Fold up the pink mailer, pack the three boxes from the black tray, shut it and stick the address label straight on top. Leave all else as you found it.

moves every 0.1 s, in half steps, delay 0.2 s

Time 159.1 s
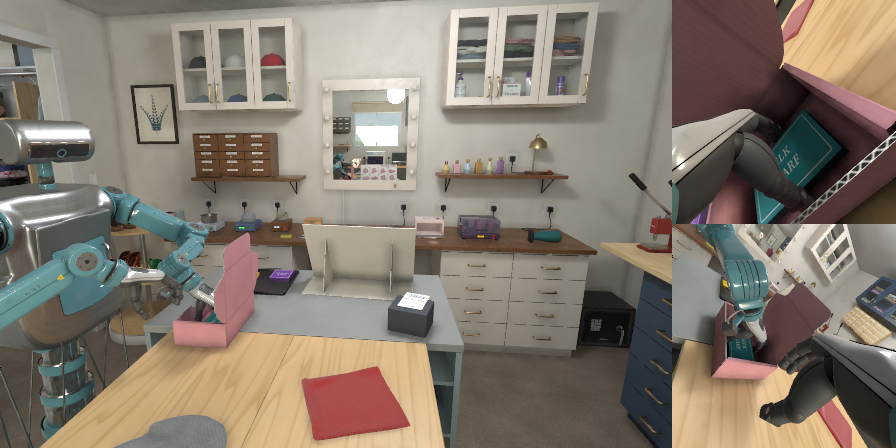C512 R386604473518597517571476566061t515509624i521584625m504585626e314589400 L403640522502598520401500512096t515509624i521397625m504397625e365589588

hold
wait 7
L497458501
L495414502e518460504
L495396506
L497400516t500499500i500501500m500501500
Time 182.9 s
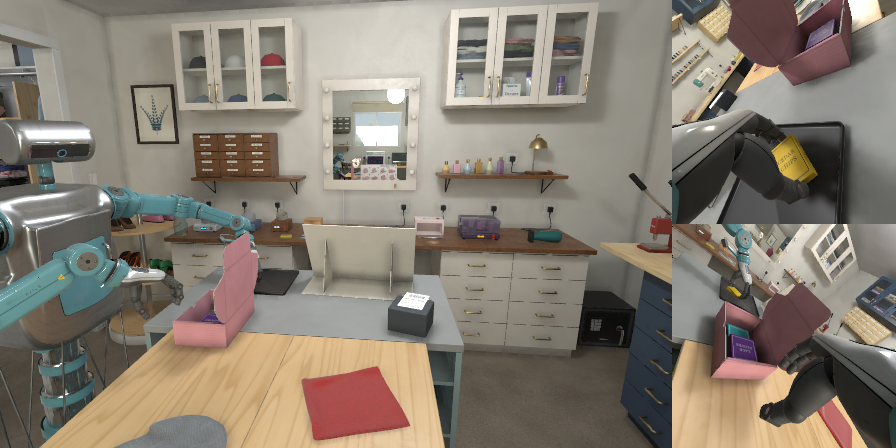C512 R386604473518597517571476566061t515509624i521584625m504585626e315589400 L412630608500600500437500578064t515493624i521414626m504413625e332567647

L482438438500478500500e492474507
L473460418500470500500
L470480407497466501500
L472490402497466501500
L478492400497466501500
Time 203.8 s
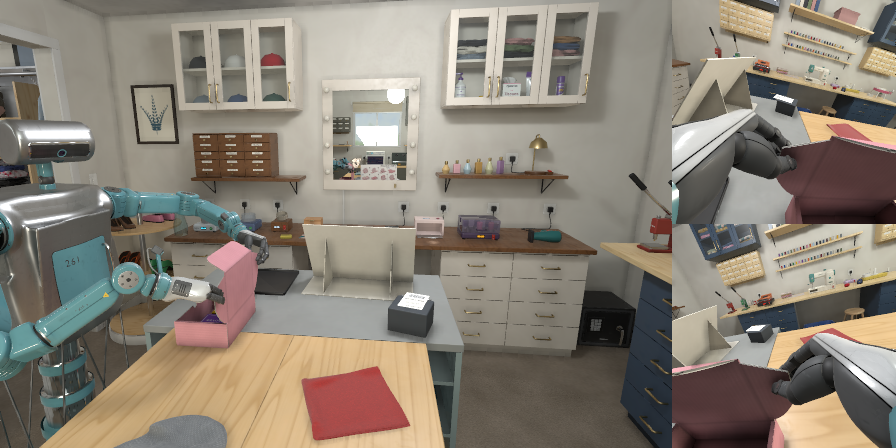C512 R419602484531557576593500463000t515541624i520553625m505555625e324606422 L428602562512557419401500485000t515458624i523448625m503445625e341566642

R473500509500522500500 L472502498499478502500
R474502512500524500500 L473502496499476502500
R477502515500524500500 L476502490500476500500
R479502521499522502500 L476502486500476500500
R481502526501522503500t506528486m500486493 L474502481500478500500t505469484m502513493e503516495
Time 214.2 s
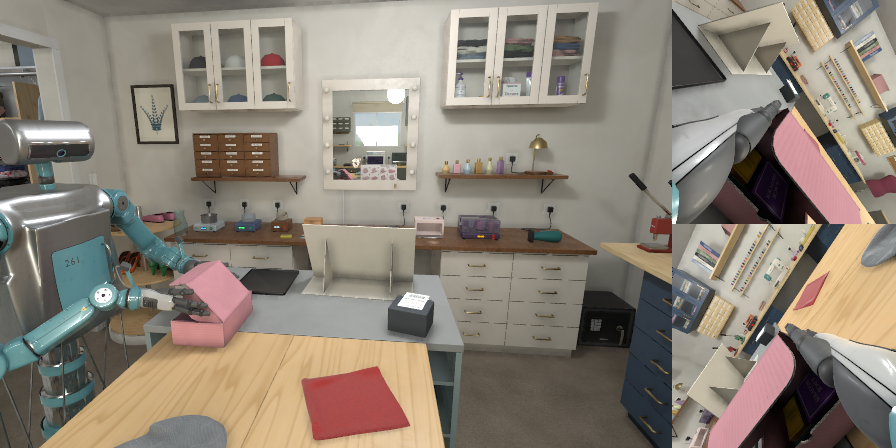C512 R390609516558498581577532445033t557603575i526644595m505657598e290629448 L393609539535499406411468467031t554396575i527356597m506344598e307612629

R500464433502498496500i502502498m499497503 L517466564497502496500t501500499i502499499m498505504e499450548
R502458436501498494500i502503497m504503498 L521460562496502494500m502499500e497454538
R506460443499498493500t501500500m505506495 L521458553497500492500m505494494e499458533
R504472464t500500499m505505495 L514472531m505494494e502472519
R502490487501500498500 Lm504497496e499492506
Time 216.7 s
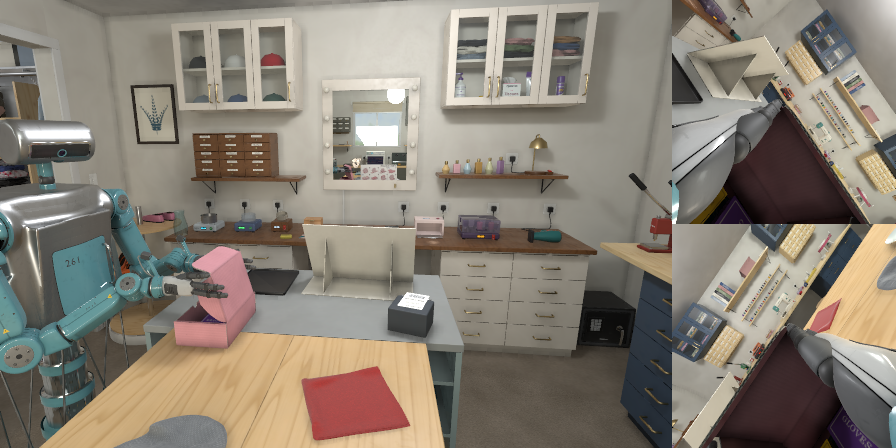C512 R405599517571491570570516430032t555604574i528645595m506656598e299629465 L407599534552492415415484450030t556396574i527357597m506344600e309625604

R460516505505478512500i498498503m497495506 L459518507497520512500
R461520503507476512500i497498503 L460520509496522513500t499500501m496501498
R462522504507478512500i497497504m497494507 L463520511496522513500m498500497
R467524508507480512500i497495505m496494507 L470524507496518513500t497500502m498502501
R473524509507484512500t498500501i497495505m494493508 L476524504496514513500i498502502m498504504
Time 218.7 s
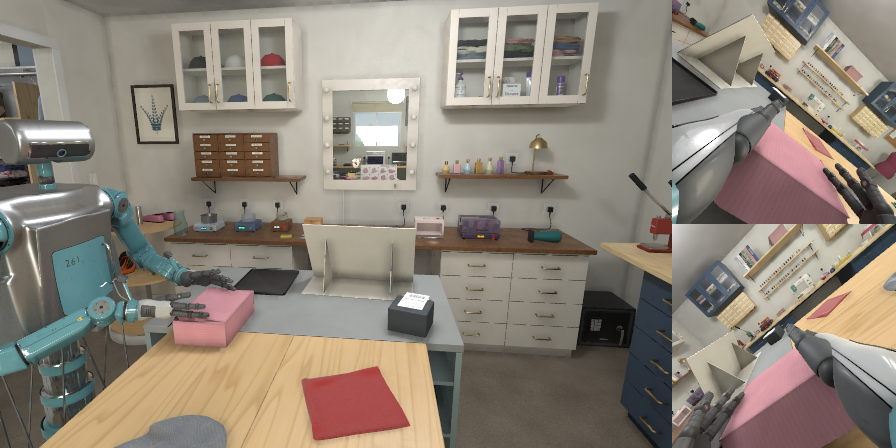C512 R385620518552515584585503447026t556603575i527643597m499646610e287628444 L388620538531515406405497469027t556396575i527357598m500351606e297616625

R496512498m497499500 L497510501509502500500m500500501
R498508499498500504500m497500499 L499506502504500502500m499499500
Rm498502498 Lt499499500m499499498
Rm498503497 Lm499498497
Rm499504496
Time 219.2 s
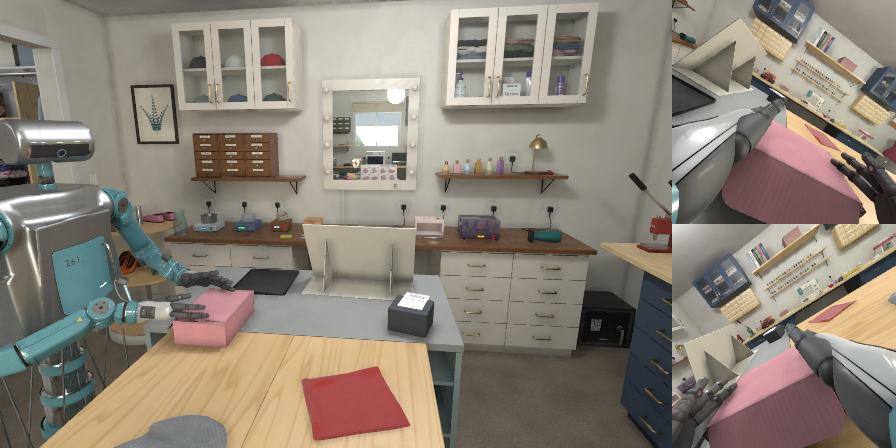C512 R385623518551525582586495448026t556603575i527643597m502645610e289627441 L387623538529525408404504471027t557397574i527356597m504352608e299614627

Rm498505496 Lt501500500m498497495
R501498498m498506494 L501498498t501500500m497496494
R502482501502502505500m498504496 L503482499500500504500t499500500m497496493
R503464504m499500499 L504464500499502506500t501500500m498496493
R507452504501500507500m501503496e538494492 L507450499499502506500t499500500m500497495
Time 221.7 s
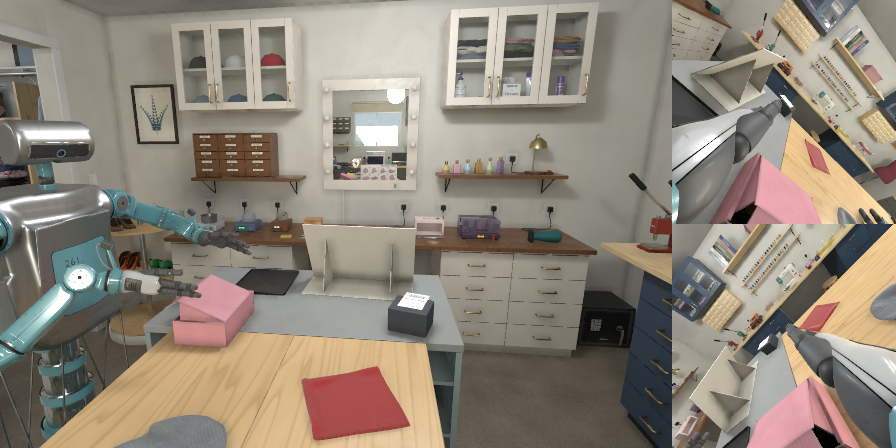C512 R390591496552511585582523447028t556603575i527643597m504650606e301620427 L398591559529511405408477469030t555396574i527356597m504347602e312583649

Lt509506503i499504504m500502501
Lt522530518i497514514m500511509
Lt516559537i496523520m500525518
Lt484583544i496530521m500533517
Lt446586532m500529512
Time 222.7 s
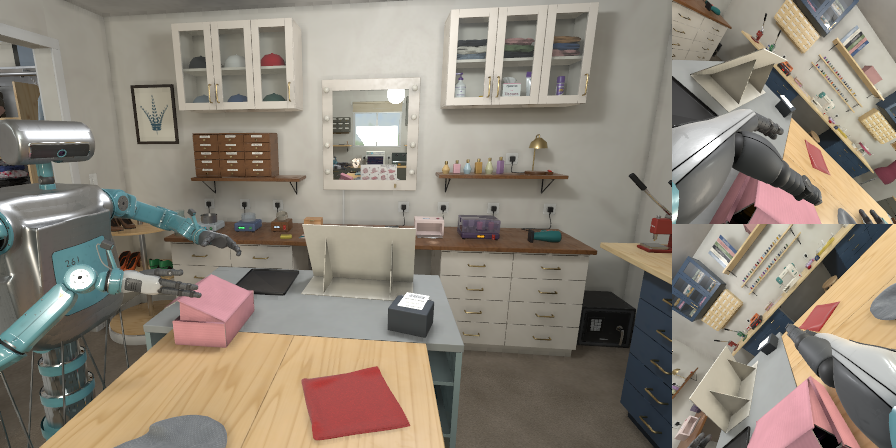C512 R390591496552511585582523447028t556603575i527643597m504650606e301620427 L399591559529511405408477469096t522507625i521393624m504390625e312584649

Rt501500500i500499501
Rt516486508i498493508m500502498
Rt522459526i496480518m500488509
Rt506430542i495472522m500471517
Rt466412542i496473518m500464517
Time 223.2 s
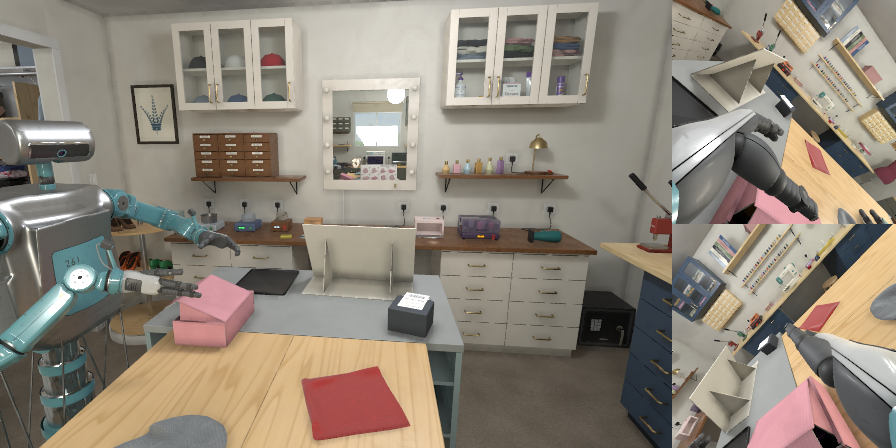C512 R390591496552511585582523447030t560601576i526641599m504650606e301620427 L399591559529511405408477469096t515512623i521394624m504394625e312584649

Rt445424525i498481510m500470509
Rt455454507
Rt477476497
Rt488490498
Rt492496498
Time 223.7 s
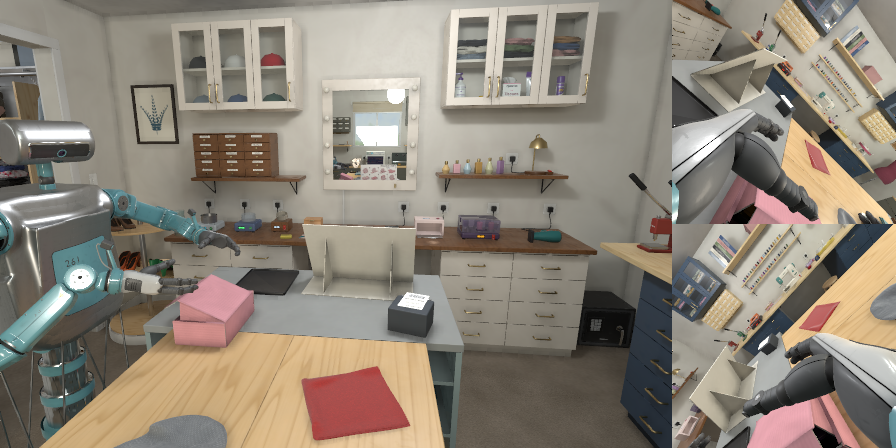C512 R390591496552511585582523447095t528497626i521607624m505608626e301620427 L399591559529511405408477469096t515513623i521394624m504394625e312584649

hold
Rt498500500 Lt500499500i500504501m500501500
L505500503508506497500t500494501i500511501m500507500
L513500506521512493500t500488501i500515501m500512500
L518502509531516491500t500485501i500512500m500512500
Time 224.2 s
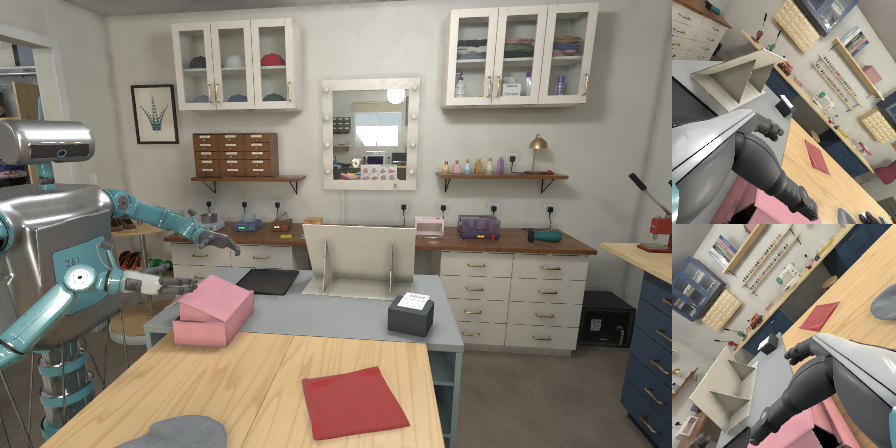C512 R390591496552511585582523447096t515488623i521606624m505607626e301620427 L399591559529511405408477469096t515512623i521395624m504394625e312584649

L520502510532516489500t500487500i500510500m500512500
L520500510533516487500t500494500i500505500m500511500
L520500510533516487500t500494500i500504500m500505500
L520500510532516489500t500497500i500501500m499500500
Rt500501500i500496501m500499499 L518500509532518489500t500489500i500506500m500501500
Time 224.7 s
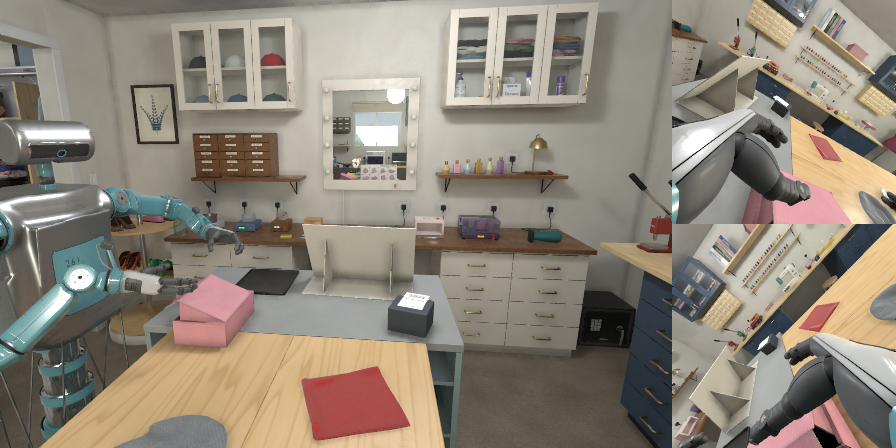C512 R390591496552511585582523447096t515488623i521606624m505607626e301620427 L403592561517536408402494479065t515494624i521414625m504413625e320569651

R497502501490496502500t500506501i500489501m500493499 L517500506533518487500t500499500i500501500m500501500
R491502505475490501500t500511501i500484501m500488500 L517502506533518487500t500501500i500499500m500502500
R488502507466488501500t500515501i500487500m500487500 L519502507535516488500
R486502506463486502500t500513500i500495500m500487500 L519502507533516487500m500501500
R485502508463486502500t500505500i500496500m500495500 L517502506532516489500
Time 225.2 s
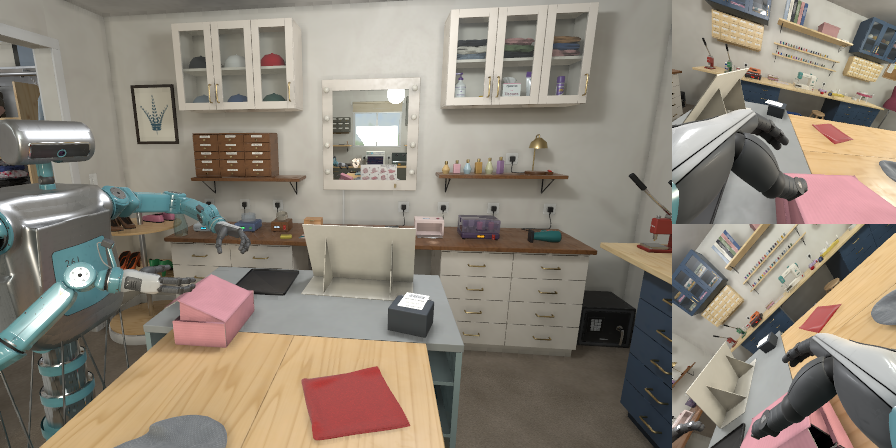C512 R389592497548521585584517448084t515496624i521592625m505597625e305617423 L408594564509560421400509495059t515490624i521416625m504415625e326566650

R485502508466486501500t500504500m500495500 L517502506532516489500
R485504508466486501500t500506500i500495500m500499500 L518502504533518487500
R487504509463486502500t500501500i500499500 L517502506533518487500
R487502509463486502500t500501500m499499500 L517502506533516487500
R487502509465486503500e545466495 L517502506532516489500
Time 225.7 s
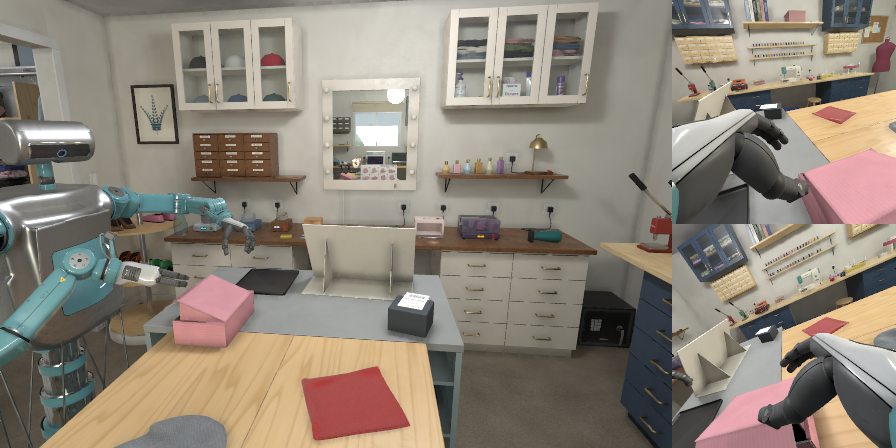C512 R385593498538546580589504455065t515507624i521586625m505587625e312611419 L412595566506579439402517513060t515491624i521416625m504415625e331567647

R488502514465486503500e550468502 L517504506532516489500
R492502521463484502500m500499500 L518502504533516487500
R496504531463484502500 L518504504533516487500
R502504541466486501500 L517504506532516489500
R506504547466486501500 L516504503530518488500
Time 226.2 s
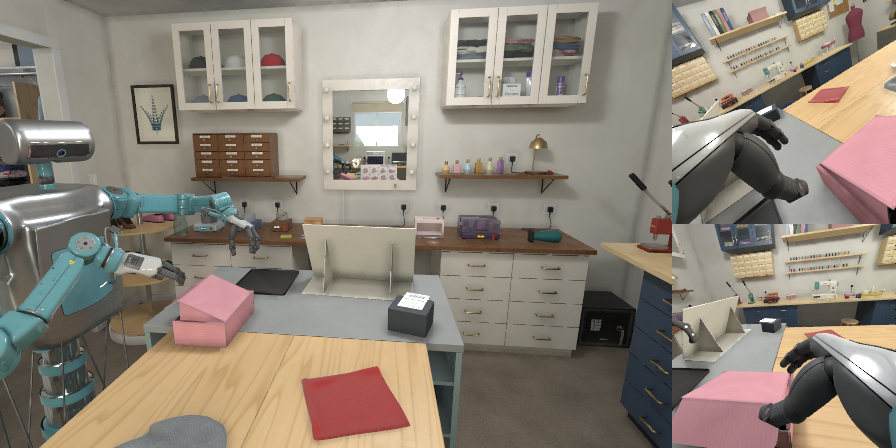C512 R381595502527573562595491469063t515508624i521586625m504586625e328602422 L417596569508594467409521536060t515491624i521416625m504415625e339568643

R508504551465486503500 L516504499530520488500
R508504551463486502500 L518508491525526490500
R508506553464486500500 L520508483519530494500
R508506553466486501500e551458560 L520508478513534495500
R508506553466486501500e551440554 L518508473510536498500
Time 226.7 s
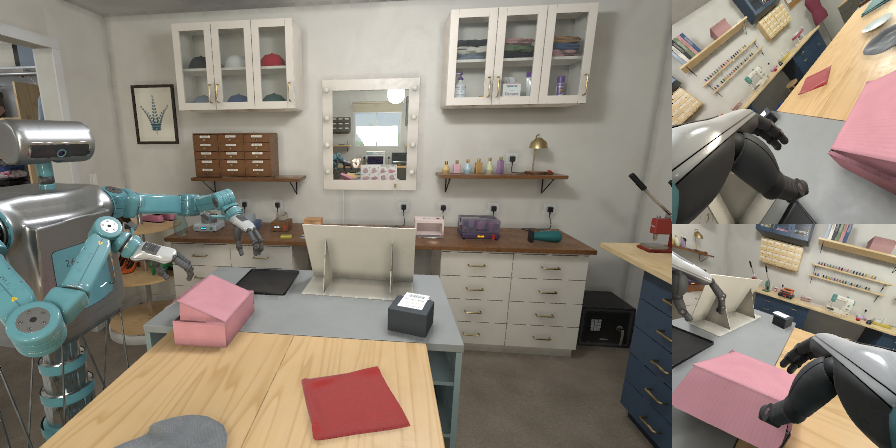C512 R382597513520589541598486484063t515508624i521586625m504586625e342597435 L421598569514598488419518556060t515491624i521416625m504415625e345568639

R508506553465486503500e552424552 L519508471507538499500
R509510554465486503500e546418556 L519508471508538497500
R515532552470488501500e531436551 L518508473508536497500
R520558550478492500500e514474549 L518508473508536497500
R515552534487494500500e503500535 L520508472508538497500
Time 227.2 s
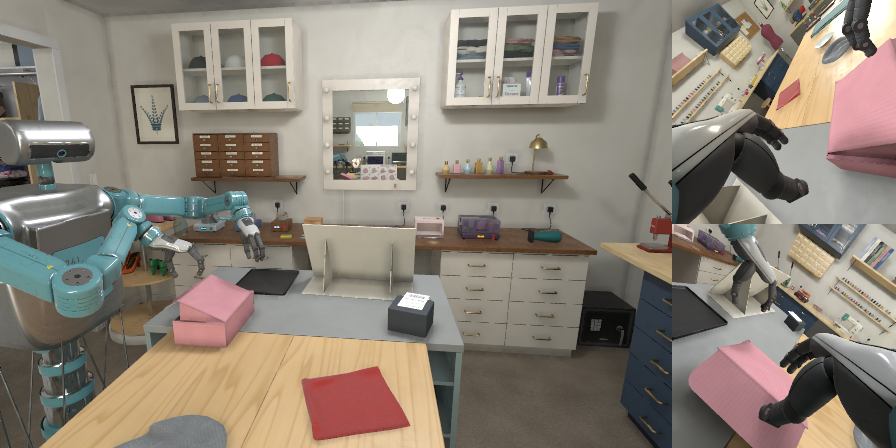C512 R385600527515598509599485503063t515508624i521586625m504586625e356577453 L427600562513599494445512583060t515491624i521416625m504415625e355569628

R506524514 L521508470507538499500
L519508469507538499500
L517508470508536497500
L517512470508536497500
L517514466508536497500
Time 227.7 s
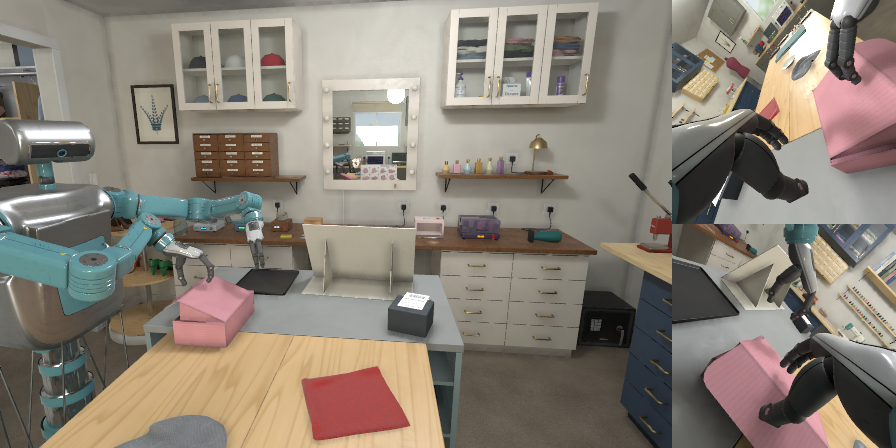C512 R387609533515599501599485508063t515508624i521586625m504586625e357577458 L432602555513599496474508596060t515491624i521416625m504415625e363569617

L509532449508530497500
L499554430505520498500
L489570423503512499500
L484574423e502530459
L487552445
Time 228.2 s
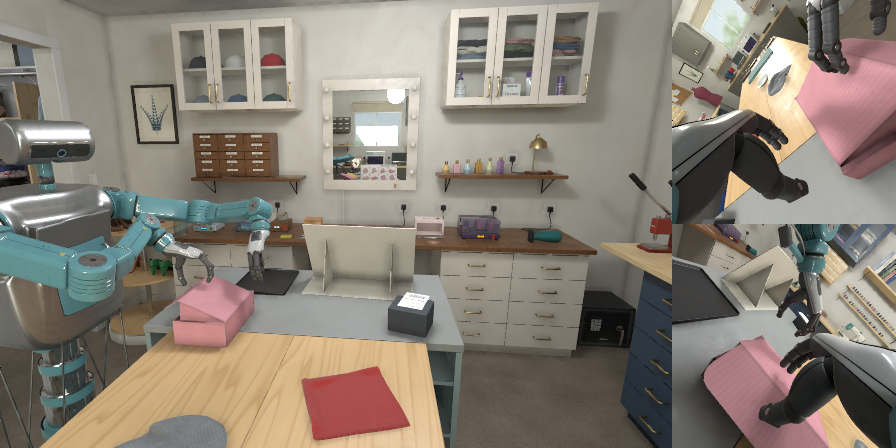C512 R387609533515599501599485508063t515508624i521586625m504586625e357577457 L434612541513599498503501600060t515491624i521416625m504415625e370572597

L494522475
R500500500 L498504495
hold
Rt500501500i500499500m500499500
R500508500501500494500t500505500i500495500m500495500 L495518502
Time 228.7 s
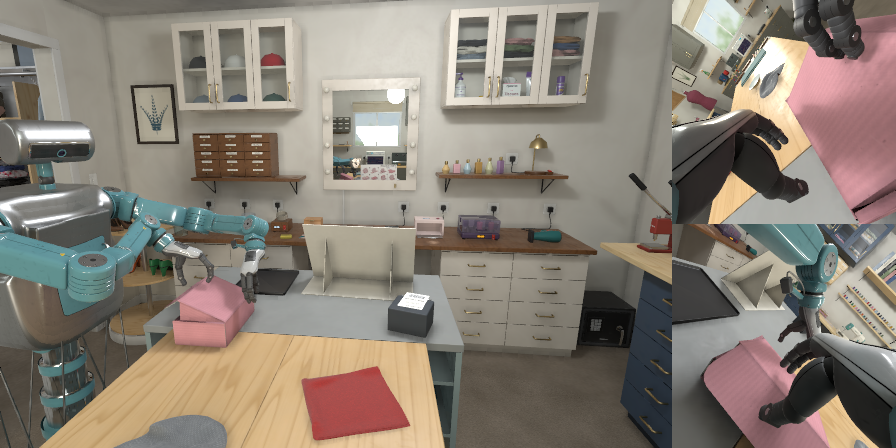C512 R387609533515599501599485508063t515508624i521586625m504586625e357577457 L432621531514599498505501600060t515491624i521416625m504415625e370574594

R500520500501502485500 L488542501
R501522498501502476500t500505500i500495500m500495500 L484550501
R501514498502500468500t500502500i500498500m500499500 L483540503
R501508498503500466500t500511499i500492499m500496499 L486524502
R504504497502500468500t501522496i500486498m500493498
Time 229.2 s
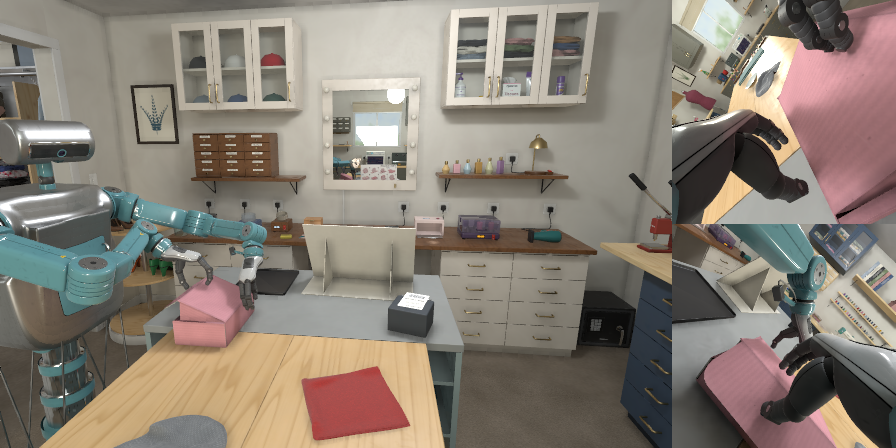C512 R388612533525597502597475507054t516512624i521581625m504581625e356579457 L430627531514599498504501600060t515491624i521416625m504415625e369578595

R510498498502500474500t502527494i500484497m500491498e501496498
R513490497501500480500t502526493i500484497m500489499
R515486496500500487500t499488503i500508502m500501502
R518486495501500489500t498481505i500511503m500502502 Li501500500
R517496497501502485500t497478504m500504501 Lt502500500
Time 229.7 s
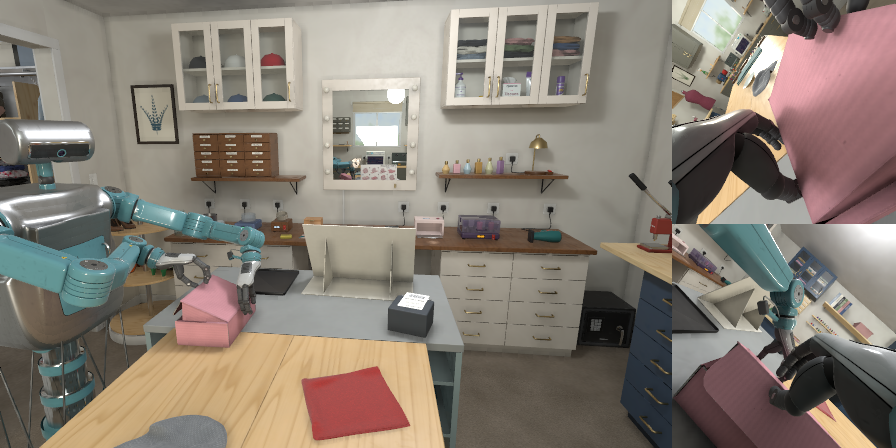C512 R390611532550587504586450507013t517537620i521561622m504569623e356580456 L429630532514599498504501600060t514491624i520416625m504415625e368580596

R508506497501500476500t498486501
R501508498502500479500t498493500 Li501500500
R501506498501500489500t498498500
Rt498502500
Rt498505500 Lt502499500i501500500
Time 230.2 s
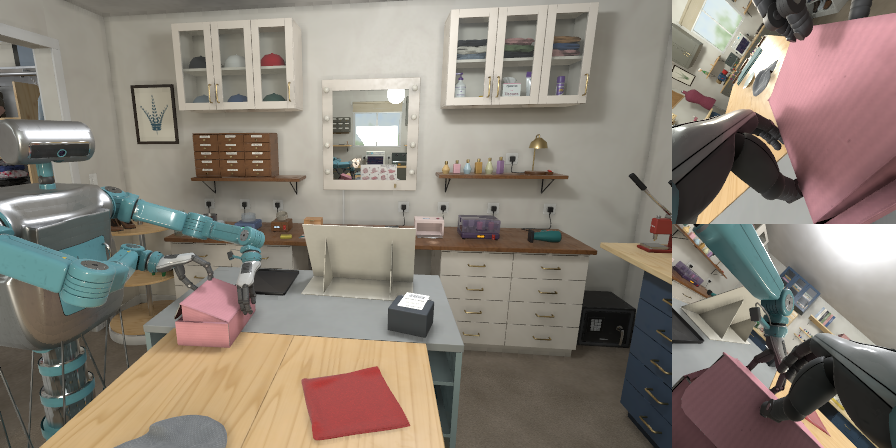C512 R392609532563578505578437506048t516511625i521573625m504574625e355581456 L428630532514599498504501600060t515491624i521416625m504415625e368580596

Rt498507499
Rt498508499
Rt498510499 Li502500500
Rt499511499 Lt501500501
Rt499511499
Rt499511499 Li501500500
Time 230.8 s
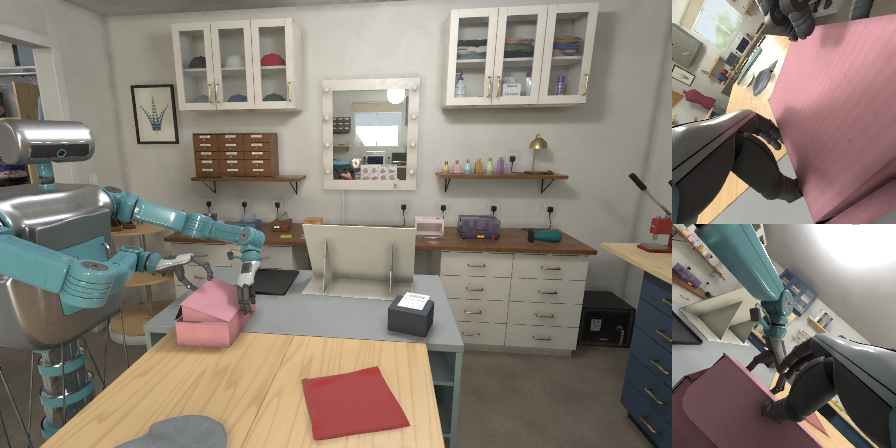C512 R392610532563578505578437506046t514513625i521573625m504574625e355581456 L429630532514599498504501600060t515490624i521416625m504415625e368580596

Rt500511499
Rt500511499 Lt501497500i500503500m500501500
Lt501491499i500507500m500504500
Lt501485498i500511499m500506499
Lt501486498i500508499
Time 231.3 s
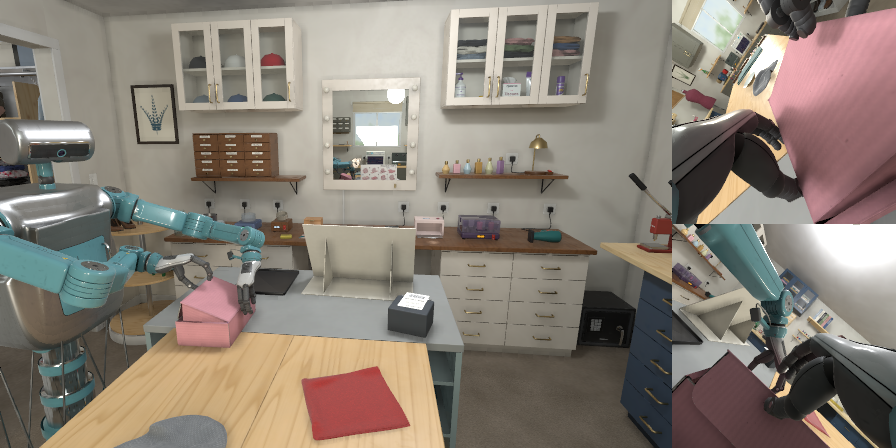C512 R392610532562578505578437506040t514519624i521573625m504574625e355581456 L429630532514599498504501600060t515491625i521416625m504415625e368580596

R504500497t500505499i500503500m500502500 Lt501497500i501502500m500501500
R487494489501488494500t500498500i500508500m500508500 L497502501t500505501i501497501m500498501
R469488481502474487500t500494500i500508500m500508500e501482445 Lt500508501i501496501m500497501
R460490473503466486500t500492500e497476429 Lt500507500i501497500m500497500
R460494472503464486500t500492500e491480424 Lt500506500i501497500m500499500
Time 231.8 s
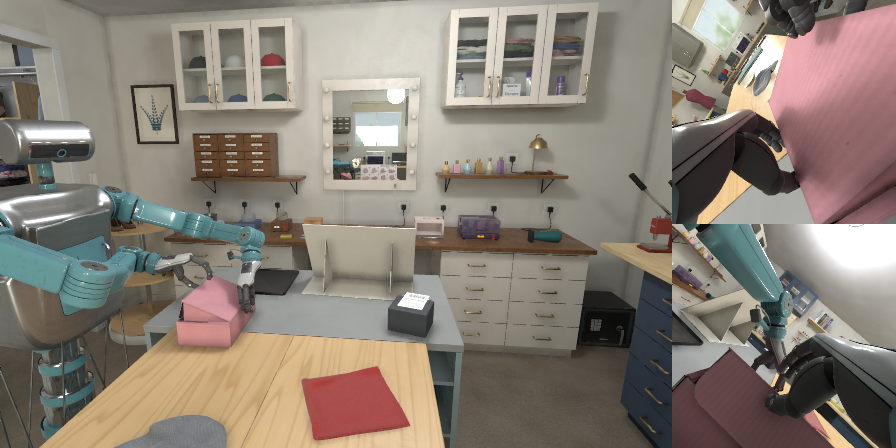C512 R391609531564577507576436508040t515522624i521577625m504577625e355581454 L429630532514599498504501600044t515480624i520422625m504420625e368580596

R464502469505464485500e482484418 Lt500506500i501495500m500498500
R466510465507464486500t500496500e474486416
R466514461507464486500e468486415 Li500496500
R468516462506466487500e464488420
R474522467507472490500e465496436 Lt500501500
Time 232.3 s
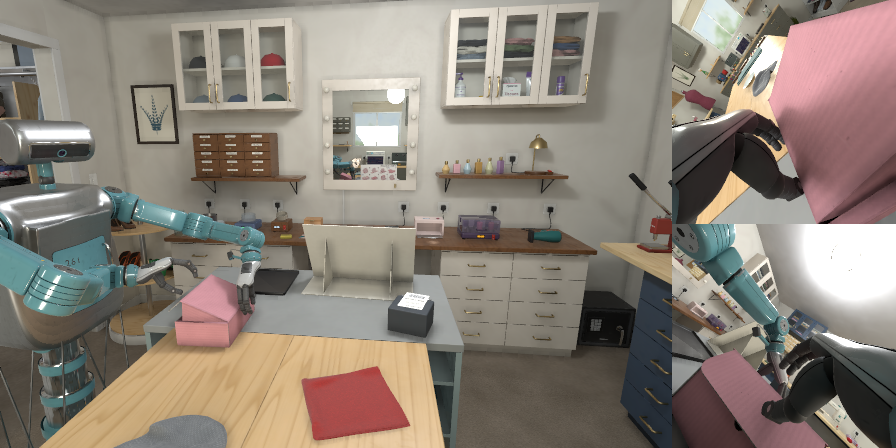C512 R380608523567566534558424530055t515512624i521582625m504582625e350575429 L428630532514599498504501600059t515490624i521415626m504416625e368580596

R483528471506478492500e462510446
R486534473505480494500e455524451
R487532476505482494500e451528454 Li500501500
R503522488504488495500e467524473
R523512503e492514498
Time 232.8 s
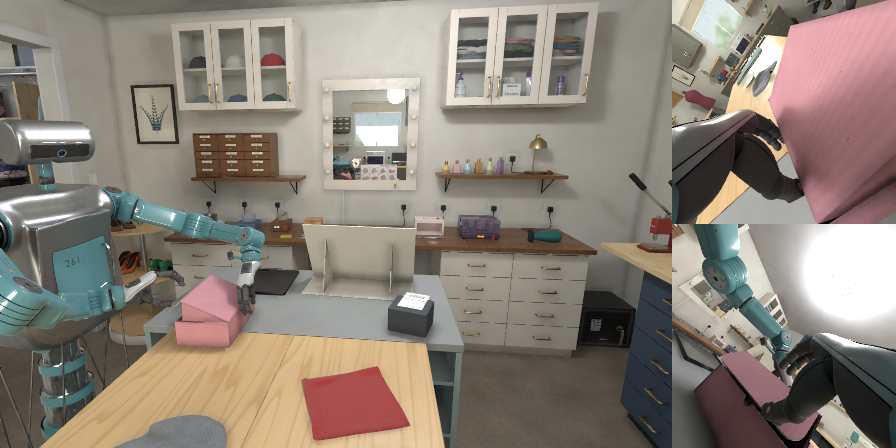C512 R375614516563558552545419537056t515511624i521582625m504582625e342577416 L428630532514599498504501600060t515491624i521414625m504416625e368580596

R534504512 Li500501500
R533500514
R523486507
R514472503
R509464500
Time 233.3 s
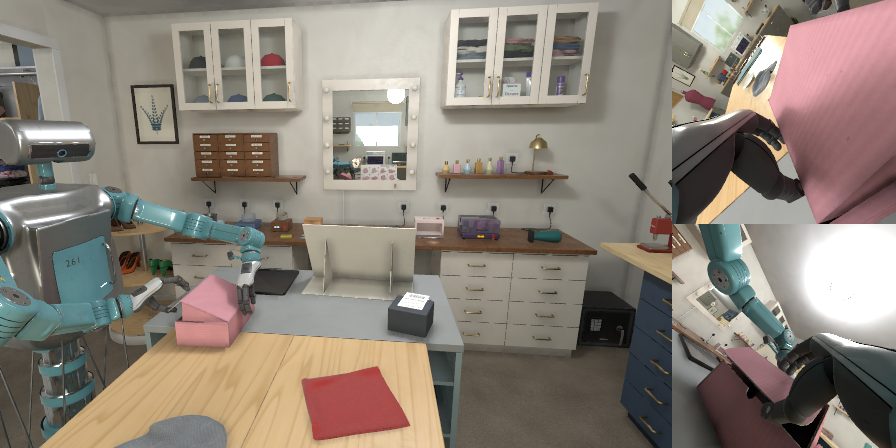C512 R380617517561556556541417538056t515511624i521582625m504582625e339580415 L428630532514599498504501600060t515491624i521415625m504416625e368580596

R507462499e505472494
R507460499e507470495
R510462498e505472494 Li501501500
R512462499e504474495
R510464498
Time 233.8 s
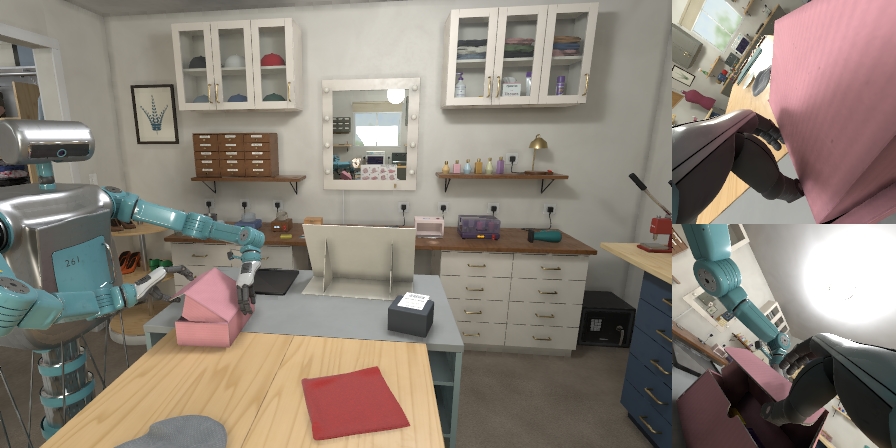C512 R383607517561556556541417538056t515511624i521582625m504582625e341573413 L428631532514599498504501600060t515491624i521415625m504416625e368580596

R504476500t500501500
R498490499
R476502495496506505500
R452506490490514511500
R462492499487520518500e521484521
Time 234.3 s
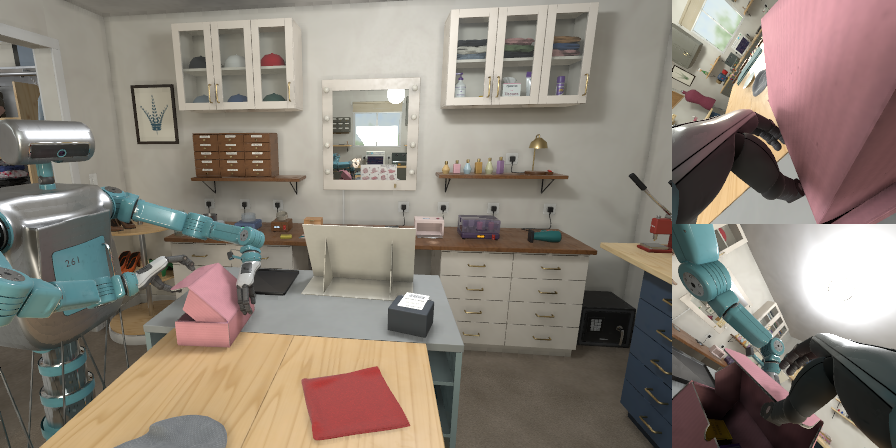C512 R384601517561556556541417538056t515511624i521582625m504582625e341569412 L428630532514599498504501600059t515491624i521416625m504416625e368580596

R493472514485524522500e543462544
R510462525484524523500e551450559 Li499500500
R511464523484522523500e546448560
R505476513490514515500
hold
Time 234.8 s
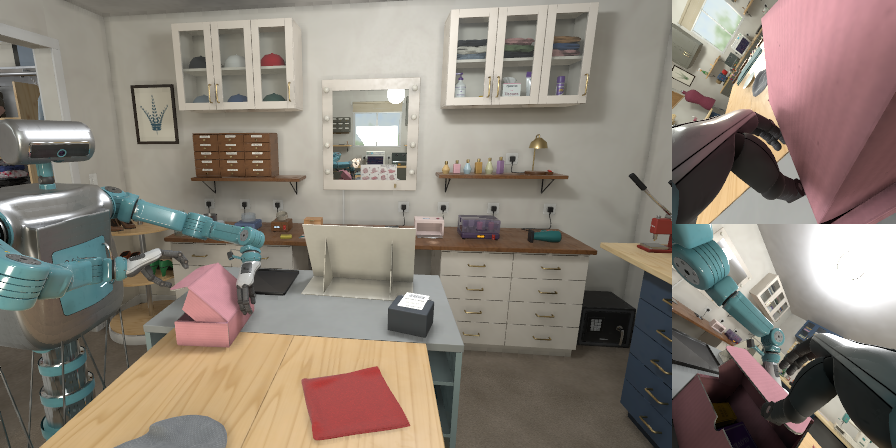C512 R379596518559573536563431537056t515512624i521582625m504582625e350560423 L428631532514599498504501600059t515491624i521416625m504416625e368580596

hold
hold
R507500504494506513500t500498500i500502500m500502500 L497500501
R515500505490512524500t500492500i500508500m500508500
R519500507489512530500t500490500i500510500m500510500 L497500501
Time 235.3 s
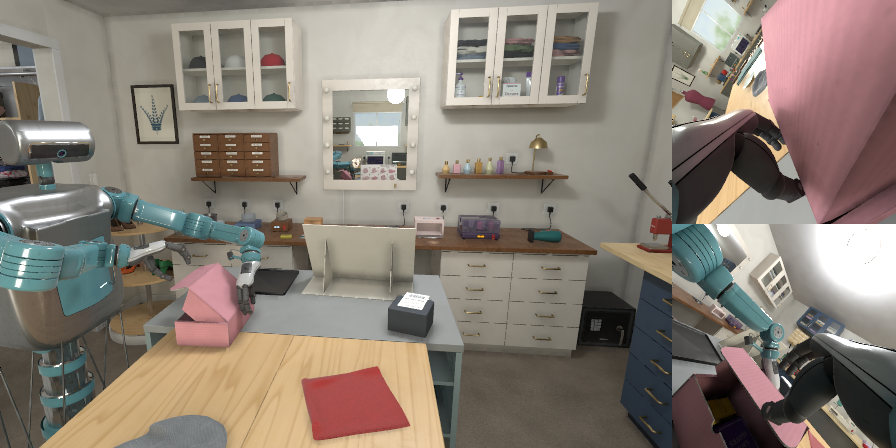C512 R379594519557576531567435536056t515512624i521582625m504582625e351559425 L428630531514599498504501600059t515491624i521416625m504416625e368580596

R519500507491512531500 Li501500500
R519498507492514530500e511464528
R519500507490514529500
R519500507489512530500 Li501499500
R520500505489512530500
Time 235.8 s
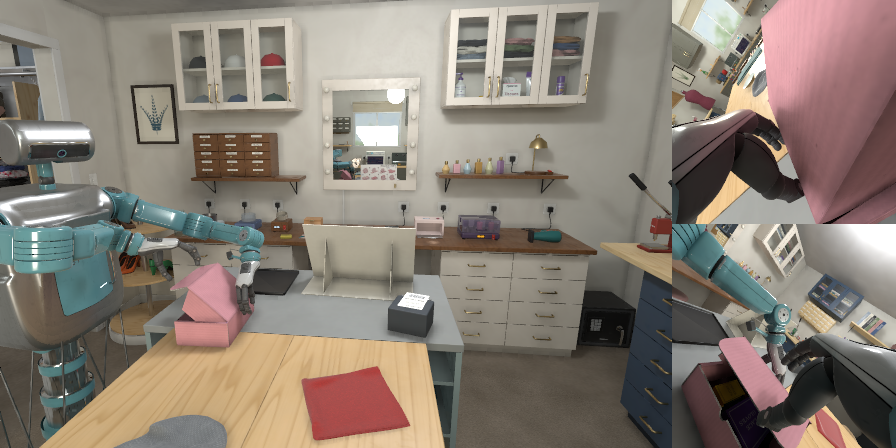C512 R383595520538591518585458532075t515502624i521592625m504592625e354551431 L428630532514599498504501600059t515491624i521416625m504416625e368580597

R520500505492514530500
R520502505492514530500
R519502507489512530500
R519502507489512530500
R520504505490514529500
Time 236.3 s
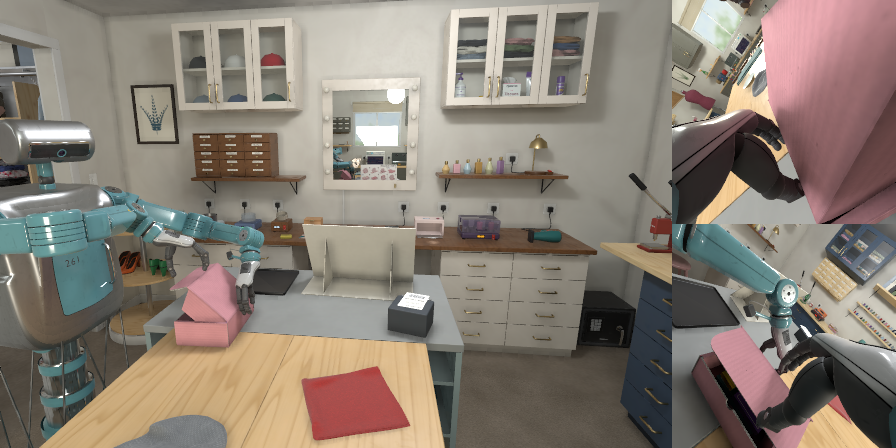C512 R387596521512599507596486523076t515501624i521592625m504592625e356546438 L428630532514599498504501600060t515491624i522415625m504416625e367580597

R522506506492514525500t500504500i500497500m500497500e507492539
R521518512496508507500t500506500i500495500m500495500 Li499500500
R519528516500504487500t500506500i500495500m500495500
R510526512502502479500t500506500i500495500m500495500
R500516504502500479500t500505500i500495500m500495500
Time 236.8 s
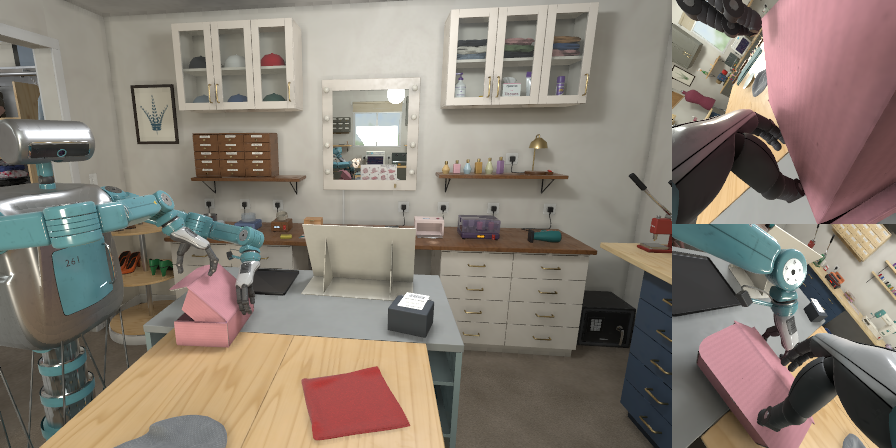C512 R392598523491600499599509513070t515504624i521589625m504590625e359544448 L428630532514599498504501600060t515491624i521415625m504416625e367580597

R496510500503500479500t500501500i500499500m500499500
R496510498503500479500t501509500i500495500m500497500
R498512499503500477500t501520498i500488499m500494499
R498514499503500477500t502532494i500480497m500489498
R498512499503500477500t502532492i500479496m500487498
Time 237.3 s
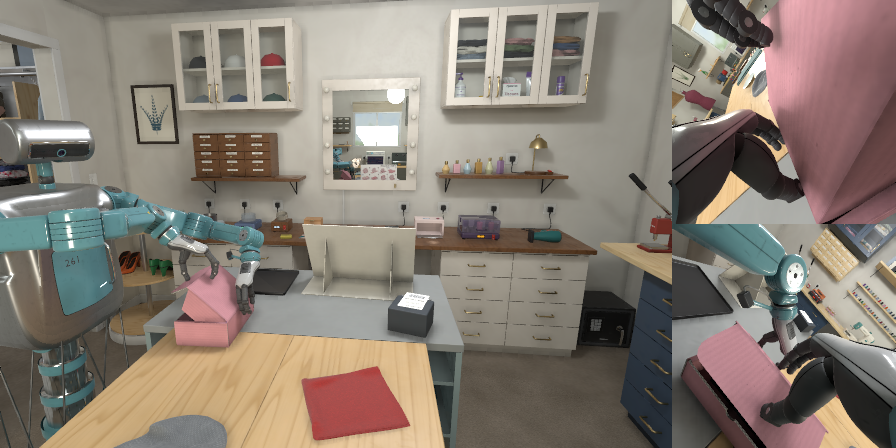C512 R393602525510599501599490512059t515511624i521584625m504585625e359547448 L428630532514599498504501600060t515491624i521415625m504416625e367580597

R496512498503500477500t499491501i500504501m500500501e501508503 Li501500500
R498512499503500477500t499489503i500506502m500504502e502508505
R501512498503500477500t499492502i500504501m500503501e502512505
R501512498503500477500t499490501i500504500e502516510
R501512498503500477500t499497501i500501500m500498500 Li501500500
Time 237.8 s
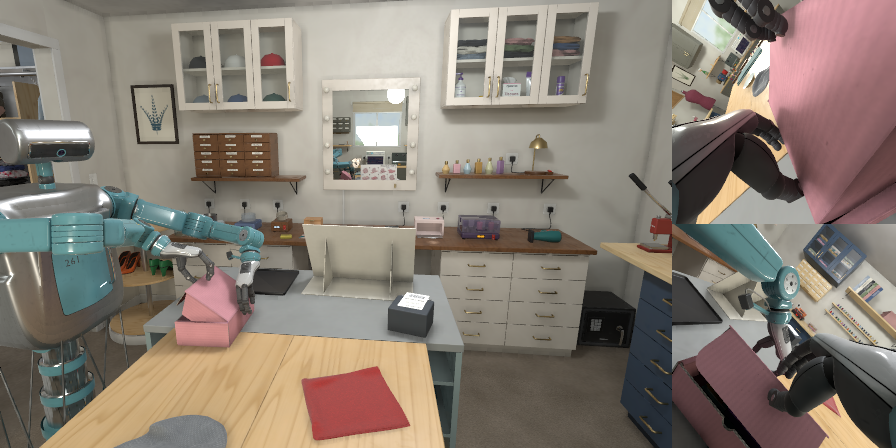C512 R393605525533594504594467512036t516524624i521572625m504577625e359551449 L428630532514599498504501600060t515491624i521416625m504416625e368580597

R498512499502500479500t499498501m500497501
R499510497502500479500
R502510496502500479500t499503500m500498500
R504512497503500481500t499502500
R503516499502502479500t499508499i500498500m500498499
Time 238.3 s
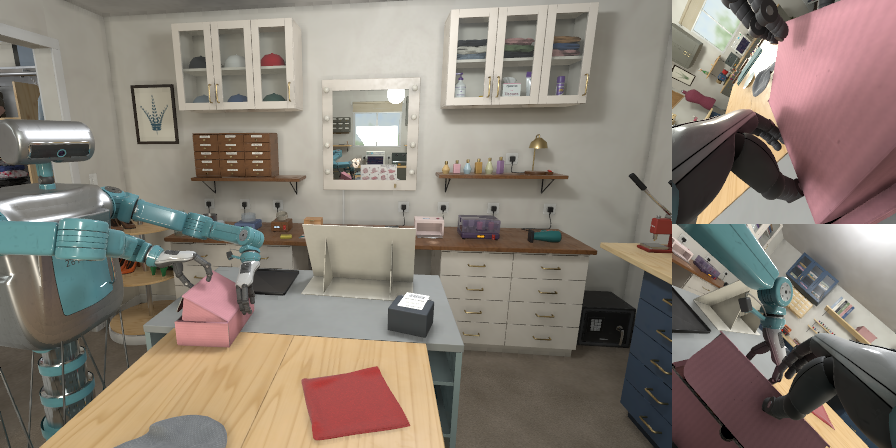C512 R393607525550587507586450511042t516517625i521573625m504574626e360554451 L428630532514599498504501600060t515491624i521416625m504416625e368580597

R501516498503502477500t500510499i500497500
R503512499502500483500
R505506498m500499500
Rt500501500i500502501m500501501 Li502500500
Rt499500500
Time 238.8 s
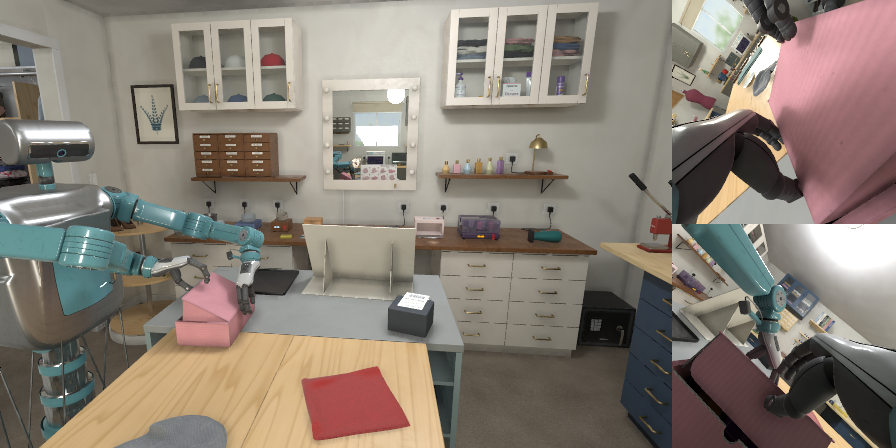C512 R393609525564576509576435510035t516521624i521570625m504572625e360560453 L428630532514599498504501600059t514491624i520416625m504416625e368580597

R505504498t499499500i500498500m500498500e499512497 Lt501500500
R500516500499502493500t500505499i500496499m500498499e497534501
R495530502500502487500t500508499i500495499e494554504
R493532501501502485500e492554507 Li502500500
R491530500502502487500e492546507
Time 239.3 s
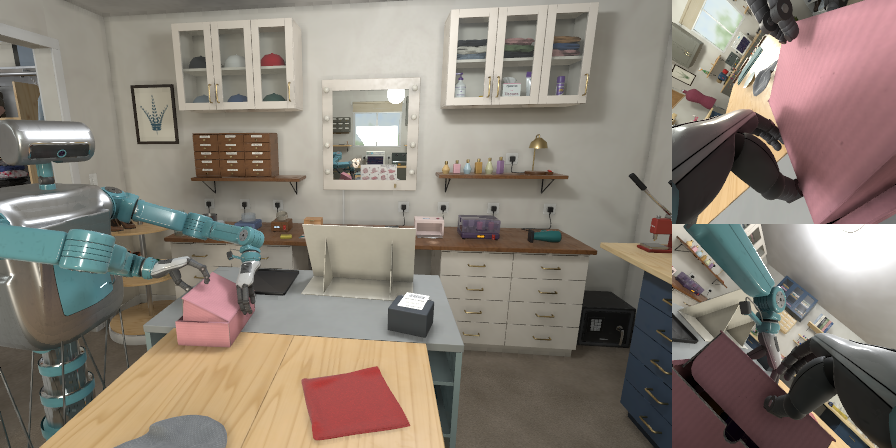C512 R392610525565575509575434509035t515520624i521570625m504571625e360563453 L428630532514599498504501600059t515491624i521416625m504416625e368580597

R491528500501500489500e491540505
R494526499i500498500m500499500e490538497 Lt501500501
R496516500498502508500t500501500i500499500e492528489
R498506499496502522500t500499500i500500499m500501500e493518479 Lt501500500
R498500499495500529500t500499500i500501500m500502500 Li501499500
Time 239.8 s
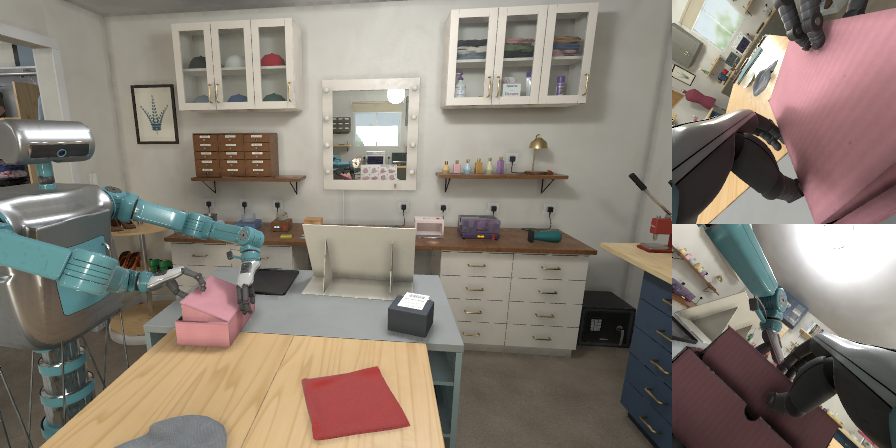C512 R390617526573568510568427508029t515525624i521568625m504570624e357574454 L428630532514599498504501600059t515491624i521416625m504416625e368580597

R498500499496500531500t500498500i500501500m500503500
R497500501496500531500t500498500i500502500m500503500
R495502502496500531500 Lt499500500
R492512503497500530500t500497500i500502500m500503500
R490526502498498528500t500499500i499500500m500501500e499500497
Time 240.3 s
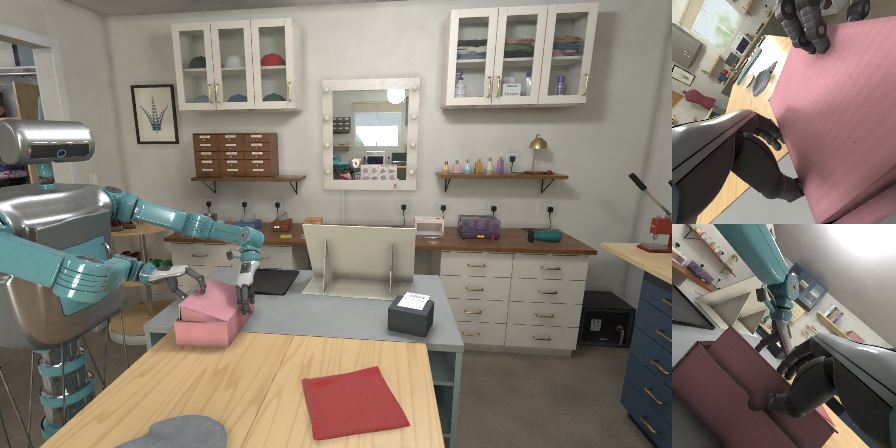C512 R388618525552585506585448510035t516522624i521572625m504573624e357575449 L428630532514599498504501600060t516491624i522416625m504416625e368580597

R493536501497500525500i500499500e500500500
R497536501498500521500i500498500m500499500e497506501 Li499500500
R499528502497500514500i500497500
R500516500
R500508500
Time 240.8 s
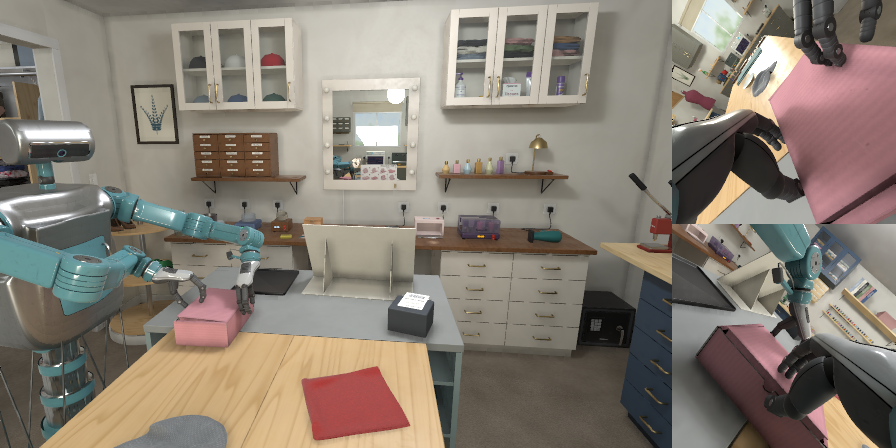C512 R385625526531595504594469511038t516521624i521574625m504575624e356576449 L428630532514599498504501600060t515491624i522415625m504416625e367580597

Ri501497499
Ri501496499
hold
hold
R499466479501500503500t500498500i500501500m500502500 L507460504500498500500t500495500i500506500m500506500
R501432458t500497500i500502500m500503501 L512420508497496501500t500489500i500512500m500511500
